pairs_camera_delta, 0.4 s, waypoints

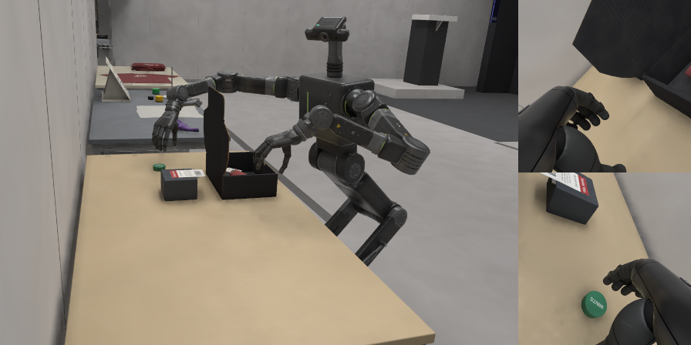R -361 -109 1905, -6 96 25, -26 23 -94, 88, tips 15 -5 124, 21 99 126, 4 98 125, -13 98 122, -28 98 105. L 35 -18 1493, -26 92 29, 96 24 11, 60, tips 15 -9 124, 21 -85 126, 4 -84 125, -12 -85 121, -27 -86 110. Base. Camera 594, 5 -95 -31

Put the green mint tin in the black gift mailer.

R: position x=-30 y=+31 z=-34 rotation rx=+1.2 ry=-1.6 rz=-0.5 grip=+1 thumb thumb_x=+0 thumb_y=+0 thumb_z=+0 index index_x=+0 index_y=-1 index_z=+0 middle middle_x=+0 middle_y=-1 middle_z=+1 ring ring_x=+0 ring_y=-1 ring_z=+0 little little_x=+0 little_y=-1 little_z=+0 | L: position x=+0 y=+0 z=+0 rotation rx=+0.2 ry=+0.8 rz=+0.2 grip=-1 thumb thumb_x=+0 thumb_y=+1 thumb_z=+0 index index_x=+0 index_y=+0 index_z=+0 little little_x=+0 little_y=+0 little_z=+0 | base forward=+0 left=+0 turn_left=+0.0
